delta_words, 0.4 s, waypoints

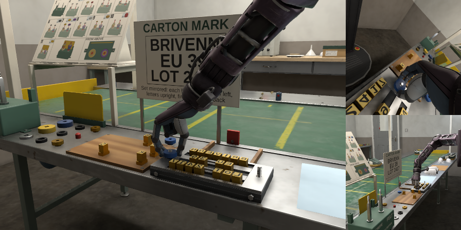R -9 215 544, -1 100 1, -94 -1 35, 20, tips 7 23 104, 21 55 105, 5 55 105, -8 36 47, -18 35 43. Base. Camera 242, 0 24 97, 100 1 0

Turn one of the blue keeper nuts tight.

R right 0 tipaway 0 open 2t500498500i500502500m500502501r500500500l501499501 B500500500
